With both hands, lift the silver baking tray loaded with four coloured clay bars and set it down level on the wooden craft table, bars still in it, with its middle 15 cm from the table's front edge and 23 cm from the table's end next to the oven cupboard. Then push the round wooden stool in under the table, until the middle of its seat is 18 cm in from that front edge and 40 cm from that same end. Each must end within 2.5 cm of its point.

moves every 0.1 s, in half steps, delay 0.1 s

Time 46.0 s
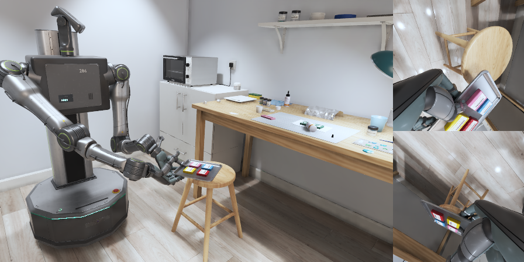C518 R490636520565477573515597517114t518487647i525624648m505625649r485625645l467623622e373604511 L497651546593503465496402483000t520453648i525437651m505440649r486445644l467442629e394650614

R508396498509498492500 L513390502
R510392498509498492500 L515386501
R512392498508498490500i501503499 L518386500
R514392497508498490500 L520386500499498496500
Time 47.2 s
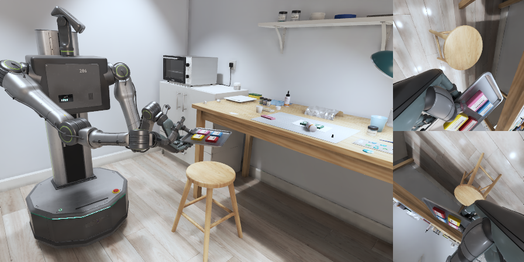C518 R498593519559461570525592530114t518487647i526626648m505626649r485625645l467623622e379592506 L507606546594501465494402483000t519454648i526437650m505440649r486443644l467442629e429640603

R514446499505500493500 L520442500
R512458500505500495500 L515454501500498498500
R508470498m500498501 L510468500
hold
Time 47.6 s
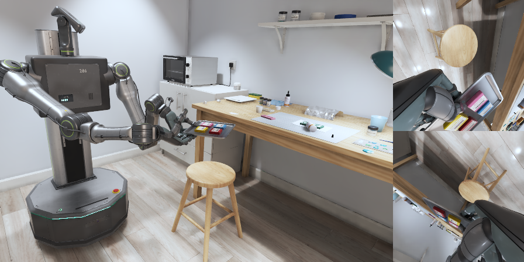C518 R501585519558457569528590533114t518487647i526625648m505625649r485625645l467623622e382586505 L510598546594501465494402483000t519454648i525437650m505440649r486443644l467442629e437635601

L502488502
hold
Rm500497500
hold
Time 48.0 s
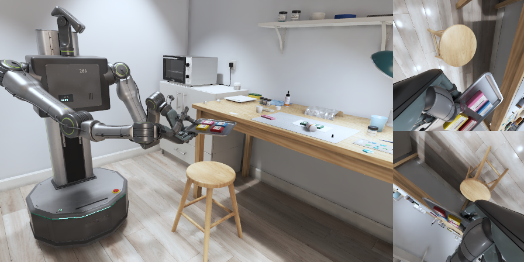C518 R502584518558456569528590534114t518487647i526625648m505625649r485625645l467623622e382586505 L511596546594501466495402483000t519454648i525437650m505440649r486443644l467442629e439635601

hold
hold
R505496513 L508496509499500496500i497531484
R515496524 L522496520
R524496530502498500500 L542496537499498496500
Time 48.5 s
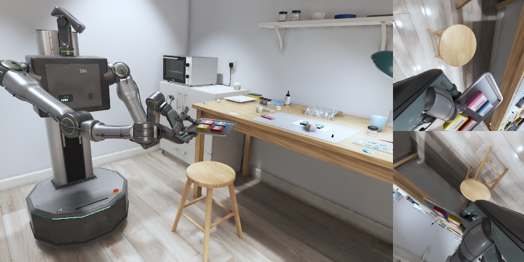C518 R503584519558456569529590534114t518487647i526625648m505624649r485625645l467623622e383585506 L512596547594500466494402483000t518454648i525438650m505440649r486443644l467442629e440635603

R525496532 L561496551499496496500
R519496523 L582496565497492496500
R509498515 L599496576495486497500
R499498506 L608496583496480499500
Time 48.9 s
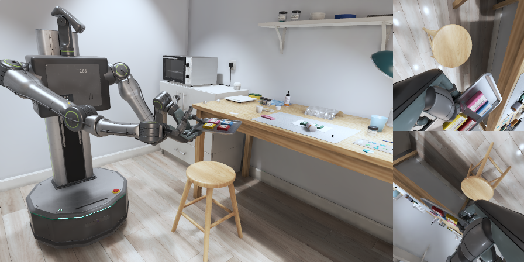C518 R506584523557455569528589535114t518487647i526625648m505625649r485625645l467623622e386579507 L521596554595499468494402484000t518454648i524437650m505440649r486443644l467442629e448632612

R492502502 L612496584496476499500
R482508491m500501500 L603494575496478499500t499463481r501505497
R473514485m500502500 L589494568494480501500
R465518476 L565496550491488506500
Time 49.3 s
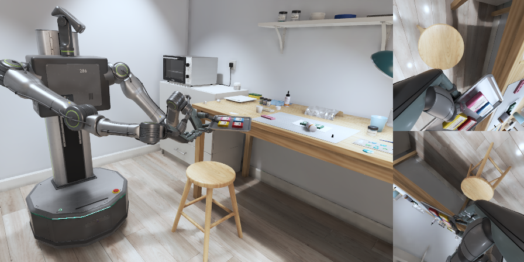C518 R506585522557456569528590534114t518487647i526625648m505624649r485625645l467623622e385580507 L539597568598499480496401486000t518454647i524438650m505439649r485442645l467442629e464622630

R460520473 L542500535486494511500
R462518475 L520502520484498511500
R467514480 L508502511484500511500
R477508488
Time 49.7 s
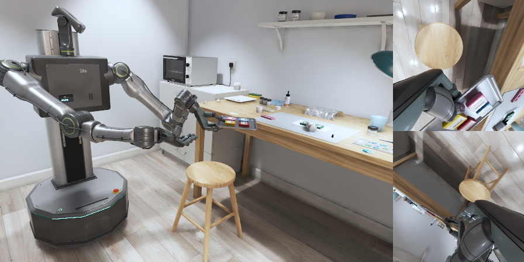C518 R501588518557456569528590534114t518487647i526625648m505624649r485625645l467623622e381587505 L545598573598504483503400493000t517454648i524438650m505439649r485441645l467441629e470616638

hold
hold
L498498500498500500500
hold
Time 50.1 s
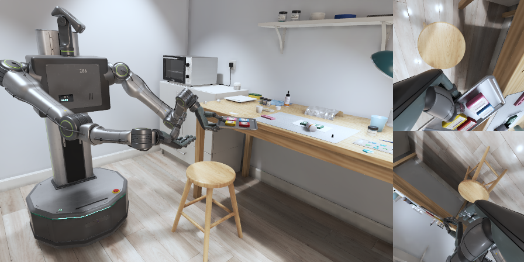C518 R500589517557455569528590535114t518487647i526625648m505624649r485625645l467623622e380588505 L545598573598505483504400495000t517454648i524439650m505439649r485441645l467441629e471615640

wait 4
R496492501
R496488501e504484497 Le496496499
R496482501e504478497 Lt501463482i498529485l501501500e492492500
R494476501e502472500 Le488490502
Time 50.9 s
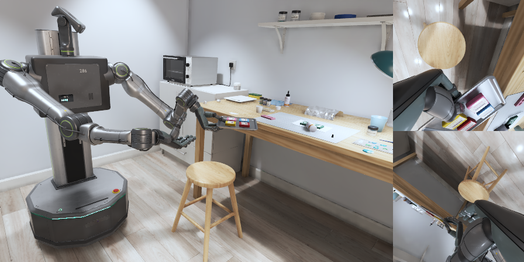C518 R500589517557455569528589535114t518487647i526625648m505624649r485625645l467623622e380587505 L545598573598505483505400495000t517454648i524439650m505439649r485440645l467441629e471615640

R494472501e502466500 L498498500e486488503
R494466501e504462499 Le482486502
R496460503e504454499 Le478486502
R496456503e504450499 Le478482502
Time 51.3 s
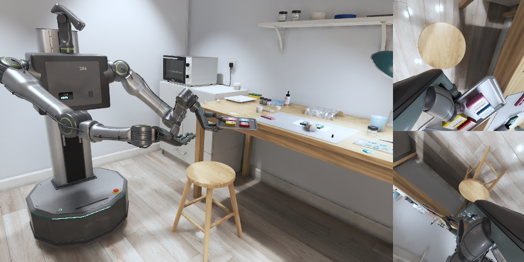C518 R500585517557455569528589535114t518487647i526625648m505624649r485625645l467623622e380583505 L545598573598505483505400495000t517454648i525439650m505439649r485440645l467440630e468613640

R496450503e504444499 Le474478503
R496448501e504442497 Le472476503
R494444501e504438497 Le470474504
R494440501e504436497 Le470472504
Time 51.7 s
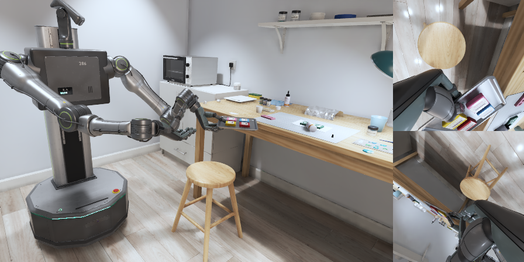C518 R500578517557455569528589535114t518487647i526625648m505624649r485625645l467623622e380576505 L545598573598505483505400495000t517454648i525439650m505439649r485440645l467440630e464610641

R494436501e504434497 Le468470504
R496434501e504432497 Ll500502499e468468502
R496432501e504432497 Le470468502
R496432501e504434497 Le470466502
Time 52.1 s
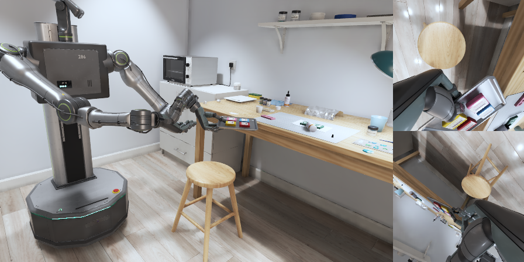C518 R500569517557455569528589535114t518487647i526625648m505624649r485625645l467623622e380567505 L545598573598505483505400495000t517454648i525439650m505439649r485440645l467441630e459605641

R494432501e504434497 Le470466502
R494434501e504432497 Le470464502
R494436501e504432497 Le471462500
R496436503e504432497 Le471462500
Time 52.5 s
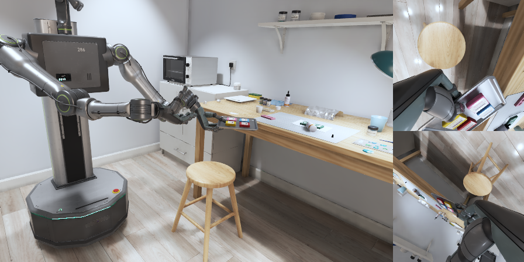C518 R500559517557455569528590535114t518487647i526625648m505624649r485625645l467623622e380559505 L545598573598505483504400495000t517454648i525439650m505439649r485440645l467441629e454600642

R496438503e504432497 Le473462499
R496440503e504434499 Le473460497
R494440501e504432497 Le473460499
R494442501e504432497 Le475458497
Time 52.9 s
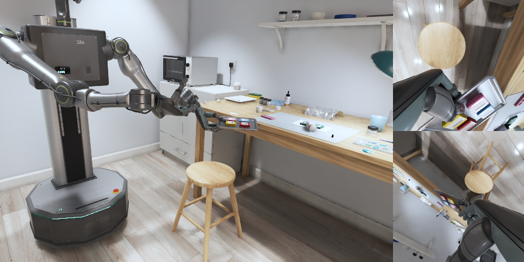C518 R500550517557455569528590535114t518487647i526625648m505624649r485625645l467623622e380550505 L545598573598505483504400495000t517454648i525439650m505439649r485440645l467441629e450595641

R494446501e504432497 Le475456499
R494450501e504432497 Lt502463482l501502499e477456496
R496454501e504438497 L496494501e481460498
R494458501e504446497 Le485464497
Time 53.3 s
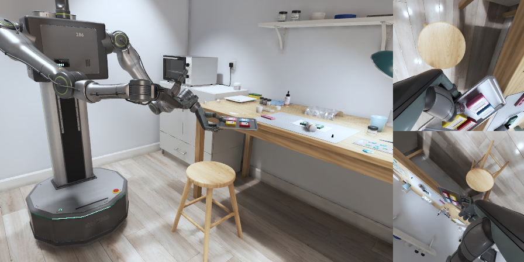C518 R500543517557455569528589535114t518487647i526625648m505624649r485625645l467623622e380541505 L545598573598505483504400495000t517454648i525439650m505439649r485440645l467441629e446589641

R496462501e504454497 Le489470496
R495468503e504462497 Le493476497
R494474501e504468497
R494480501e504474497
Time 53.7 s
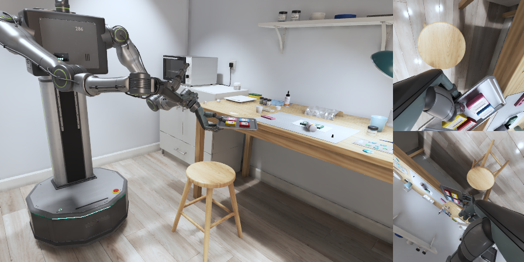C518 R500538517557455569528590535114t518487647i526625648m505624649r485625645l467623622e380536505 L545598573598505483505400495000t517454648i525439650m505439649r485440645l467441629e444585641

R494484501
hold
hold
hold
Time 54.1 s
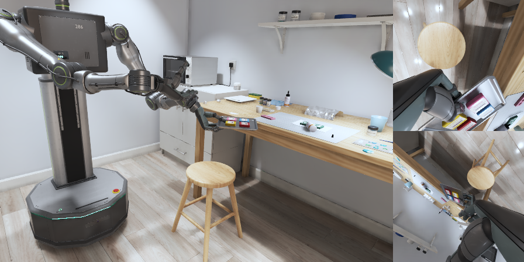C518 R500536517557455569528590535114t518487647i526625648m505624649r485625645l467623622e380535505 L545598573598505483504400495000t517454648i525439650m505439649r485440645l467441629e443584641

hold
R493496493500502498500 L488494511
R489496484 L478494521
R487498474499504496500 L464494536498496500500
R484496469497504496500 L454494546498490500500
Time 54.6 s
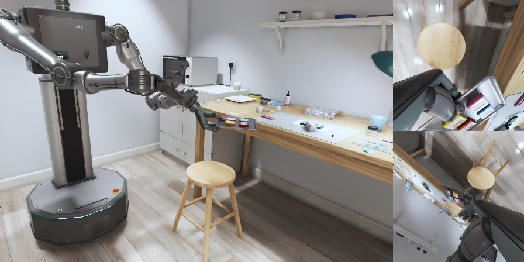C518 R499536516558455568529589534114t518487647i526625648m505624649r485625645l467623622e380536504 L544598574598505483505400495000t517454648i525439650m505439649r485440645l467441629e442585643

R480498463497506496500 L443496554500482500500
R479498455497506496500 L438496557500474498500
R476498450497508496500 L434496556500466498500
R473500444497508495500 L433496554498460498500
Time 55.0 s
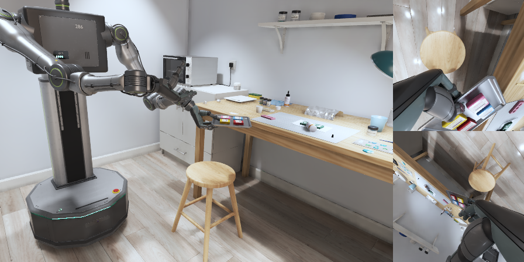C518 R497536510559455567531589532114t518487647i526625648m505624649r485625645l467623622e377538501 L536598583599506491505400495000t517454648i525439650m505439649r485441645l467441629e435588647

R468500441497510495500 L437496551498456498500t503464482
R465500436495510495500 L441496551498454498500
R462500434495510495500 L450496555498454498500
R462502432495510495500 L459496561500454500500
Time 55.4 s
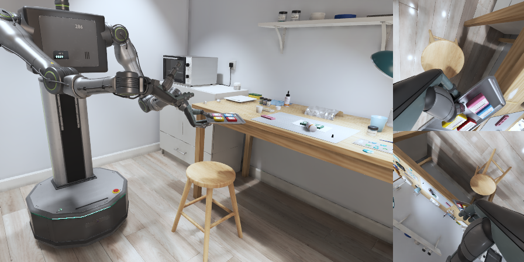C518 R493536501561455566535589529114t518487647i526625648m505624649r485625645l467623622e373541497 L527598591599505512506400497000t518454648i525439650m505439649r485441645l467441629e429591644

R460502432495510493500 L466496566500456500500
R458502433495510493500 L469496571500458500500
R456502431495510495500 L466496574498462498500
R454502434493510495500 L458496576498468498500
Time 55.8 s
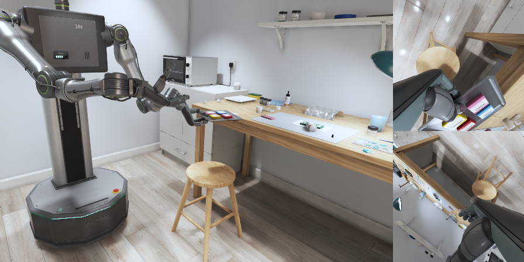C518 R488537490563455564539589524114t518487647i526625648m505624649r485625645l467623622e368545493 L521598602594506533507400498000t518454648i525439650m505439649r485441645l467441629e428591644

R452502434493510495500 L450496577498474498500
R451504436493510495500 L446496576500480498500
R449504437493510495500 L456496574500482498500
R447504439493510495500 L470496567500480498500
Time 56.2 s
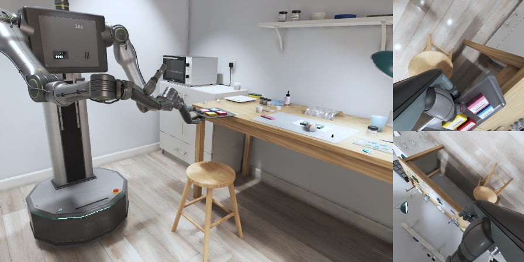C518 R482538480565456562542589519114t518487647i526625648m505624649r485625645l467623622e362548489 L514598614589506545507400499000t518454648i525439650m505439649r485441645l467441629e425592651

R445506440493510495500 L493496558500476498500
R446504441491510496500 L514496548500472500500
R446506443491508496500 L531496543500470500500
R446504445491508498500 L544496538500468500500
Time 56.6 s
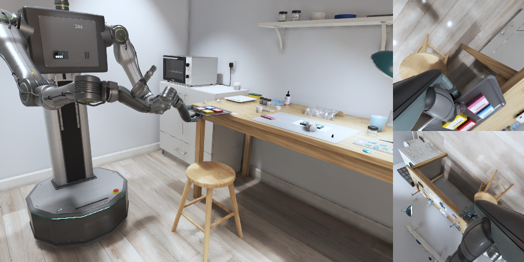C518 R474539471568458560544589513114t518487647i526625648m505624649r485625645l467623622e355552485 L513598623583505556507400500000t518454648i525439650m505439649r485441645l467441629e429589655

R448504451493508497500 L555496540502472502500
R450504455493508497500 L562494543505478503500
R453502460493506497500 L564494546505486505500
R457502466493506497500 L562494547505490505500
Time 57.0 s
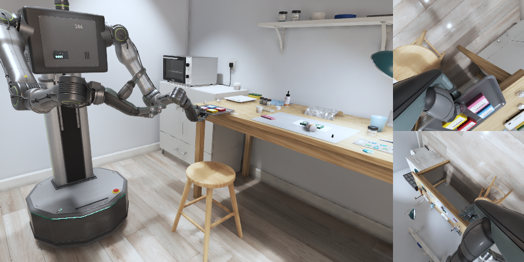C518 R468540463570459559546589507114t518487647i526625648m505624649r485625645l467623622e349555482 L520598630574505567508400499000t518454648i525439650m505439649r485441645l467441629e440584657

R462502471493504497500 L556494544
R467502476496504499500 L549494539
R471502479496504499500 L537494533
R476500484 L528494527
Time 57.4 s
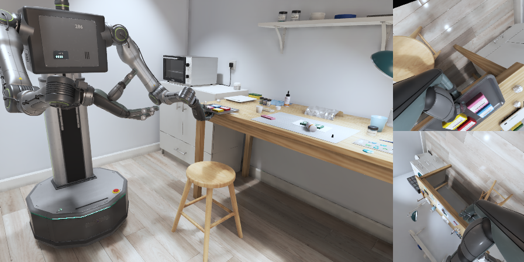C518 R462541458571461559547588503114t518487647i526625648m505624649r485625645l467623622e345556480 L529598637572506569511401497000t518454648i525439650m505439649r485441645l467442629e447578661

R482500489498502498500 L516496519500500500500
L508496511
Lt503464483r501506497l500502500
hold
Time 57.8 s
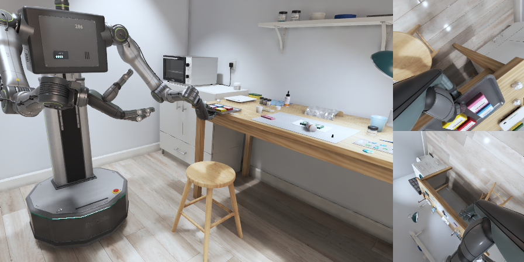C518 R460542457571461558547588502114t518487647i526625648m505624649r485625645l467623622e343557479 L532598640572506570511401497000t518454648i525439650m505439649r485441645l467442629e449577662

hold
hold
hold
hold
R496498499
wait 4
L496496499500500500500t501481493i499515494m500502499r501503498
L493496497t501500500i500501500m500501500r500501500l500501500
L491496494t500501500i500499500m500499500r500499500l500499500
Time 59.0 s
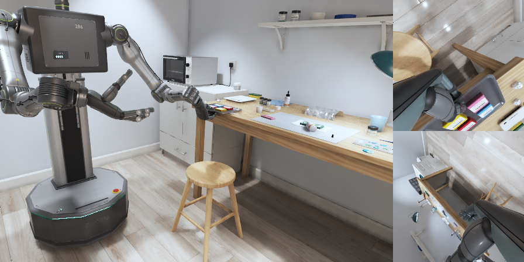C518 R460542456571461558547588502114t518487647i526625648m505624649r485625645l467623622e343557479 L532598640572506569511401497000t518455648i525438650m505439649r485441644l467443629e449577662

L488496492r500499500
L488496490t500500499i500499500m500499500r500499500l499498500
L486496489i500500499m500499499r500499500l499498500
L476496482t500504500i500494500m500494500r500494500l501497499
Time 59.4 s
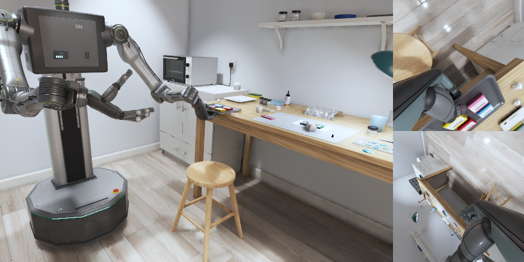C518 R460542456571461558547588502114t518487647i526625648m505624649r485625645l467623622e343557479 L531598638572506569511401497003t518457647i525435650m505437649r485439645l466440630e448577661

L466496474500500498500t499507500i499486500m500488500r499488499l499487500
L462496471491496494500t499510500i499484498m500486499r499479501l499483501
L466496470482494489500t500510500i500489498m500488500r500485500l500483501
L476494480473488485500t500511500i501493499m500490500r501489500l501486500
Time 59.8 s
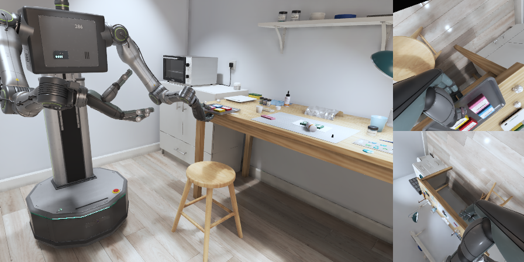C518 R460542456571461558547588502114t518487647i526625648m505624649r485625645l467623622e343557479 L526598634571507570509400501027t518466648i524420649m505423648r484420645l466424630e445580659

L485492487464486481500t500511501i501493501m500491501r501493499l500488500
L493492493459484478500t500512500i500491500m500490500r500491500l500487500
L495490495455484476500t500511500i500490500m500490500r500490500l500488500
L495492497455484476500t500511500i500489500m500489500r500489500l501488500
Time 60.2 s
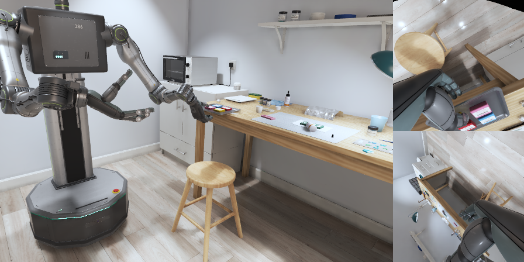C518 R460542456571461558547588502114t518487647i526625648m505624649r485625645l467623622e343557479 L524598632567514573497402520051t518480648i525411649m505410649r485410645l467407630e445579663

L495492497455484476500t500511500i500489500m500489500r500489500l500489500
L495492497455484476500t500512500i500489500m500489500r500489500l501493500
L495490497455484476500t500512500i500489500m500489500r500489500l500491499
L496490499455484476500t500510500i500490500m500490500r500490500l500492498
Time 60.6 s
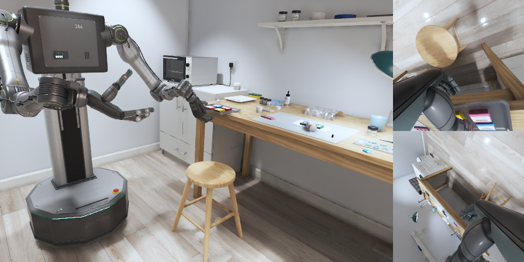C518 R460542456571461558547588502114t518487647i526625648m505624649r485625645l467623622e343557479 L524597632563523574483411542080t517494648i525396649m505397649r485396645l468395630e446575670

L494490499455484476500t500505500i500494500
L496490499455484476500t500501500l500497499
L493492497455484476500
L496490499455484476500
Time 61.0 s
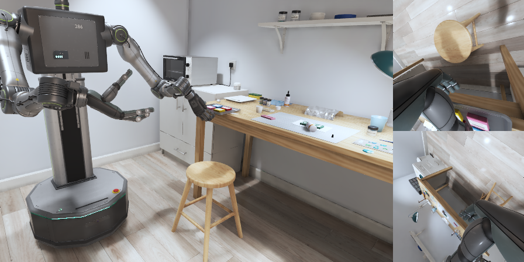C518 R460542456571461558547588502114t518487647i526625648m505624649r485625645l467623622e343557479 L523597632560533573468426559090t517499648i525391649m505390649r485390645l467388628e446572678

L494492499455484476500
L496490499454484474500
L494492499454484474500
L494492499454484474500
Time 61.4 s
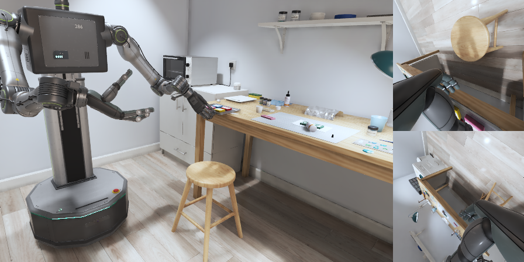C518 R460542456571461558547588502114t518487647i526625648m505624649r485625645l467623622e343557479 L523596631558542570454447571090t517498648i525391649m505390649r485389645l467388628e443569685

L494492499455484476500
L494490499455484476500
L494490499454484474500r499502500
L494490499454484474500t501500500
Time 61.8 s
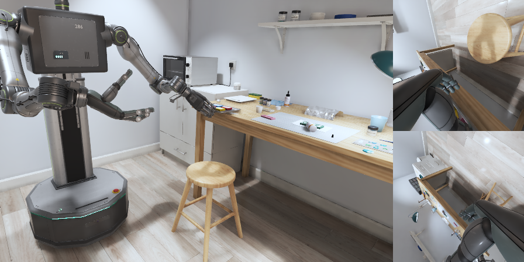C518 R460542456571461558547588502114t518487647i526625648m505624649r485625645l467623622e343557479 L522596631558551564442471576090t517499648i525391649m505390649r486388645l467388628e440567691

L494492499454486474500r499503500
L494492499459488478500
L494494501466488480500r500501500
L494494501473490485500r500499500
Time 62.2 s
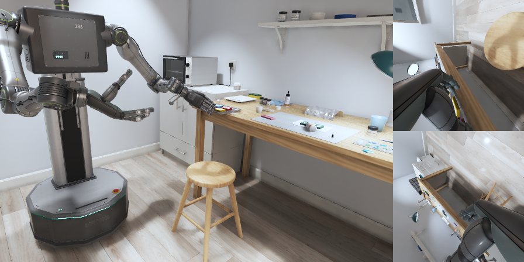C518 R460542456571461558547588502114t518487647i526625648m505624649r485625645l467623622e343557479 L521595630560557556434495575090t518499648i525391649m505390649r485391645l467388628e435567696

R498498500 L496496501479492488500
L498496502
L503498505493498495500
L511496512
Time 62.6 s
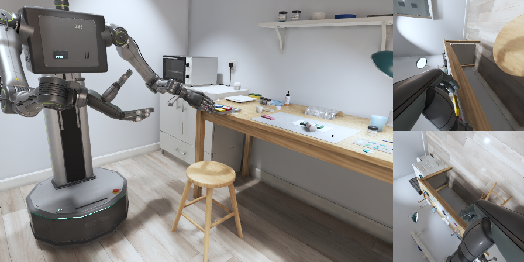C518 R460542456571461558547588502114t518487647i526625648m505624649r485625645l467623622e343557479 L521595630561559553432505573090t518499648i525391649m505390649r485390645l467388628e433568697

L518496519
L523496522
L527496525
L528496527
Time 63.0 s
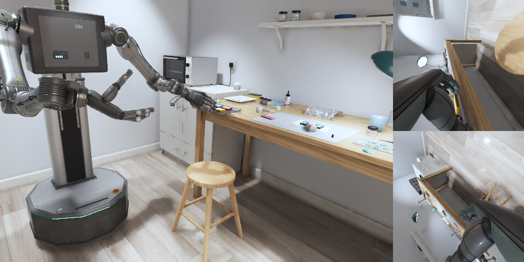C518 R460542456571461558547588502114t518487647i526625648m505624649r485625645l467623622e343557479 L525595633561559553432506573091t519499648i525391649m505390649r485390645l467388628e435564700

L530496529t499499500
L535494532
L540492537
L545492542
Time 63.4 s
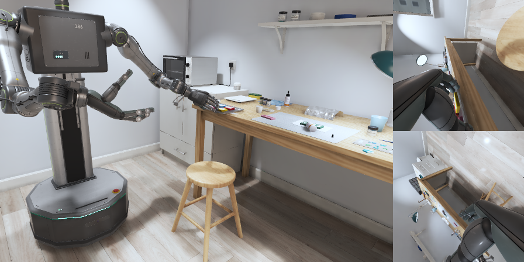C518 R460542456571461558547588502114t518487647i526625648m505624649r485625645l467623622e343557479 L530595638561559553432506573090t519499648i525390649m505390649r485390645l467388628e439558703

L548494546
L550494547t499499500
L552496547t498499500
L547496544
